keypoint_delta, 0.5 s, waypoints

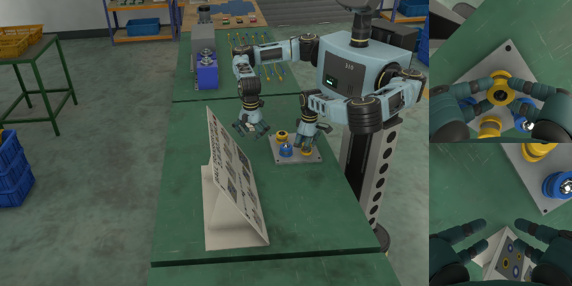R 95 803 1225, 1 100 0, 82 0 -58, 38, tips 19 -27 111, 19 27 112, -19 28 112, -19 -27 111. L 311 861 1212, 0 100 0, -58 0 -81, 17, tips 19 16 107, 19 -16 108, -19 -17 108, -19 17 108. Base. Camera 889, -3 56 83, 100 6 0

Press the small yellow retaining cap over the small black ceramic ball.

R500500500496501502504501497t500499501i500500500r500500500 L500503500493500490507500509t500506500i500494501m500494501r500505501 B500500500
